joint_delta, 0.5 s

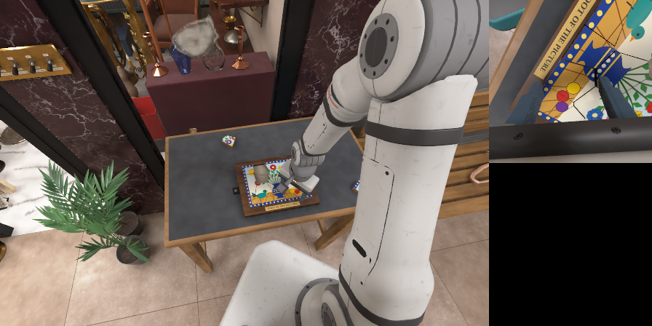R joints -32 30 136 -1 14 -134, 367 187 46, 1 0 -100, 23 97 0, 67. Torso joints 501. Base. Head 26 57. Camera -13 182 739, 49 24 -84, 44 -90 0

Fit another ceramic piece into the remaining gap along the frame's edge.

R583473493505533448487 B500500500 E499500
